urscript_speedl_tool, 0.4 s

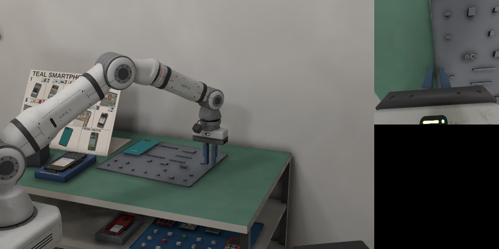R 73 705 1731, 0 100 0, -89 0 45, 16. Base. Camera 1539, 0 31 95, 100 1 0

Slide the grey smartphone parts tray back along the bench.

speedl(in_tool([-0.001, 0.000, 0.038, 0.00, 0.00, 0.00]), a=5)
rq_move(219)
set_base([0.000, 0.000, 0.000])
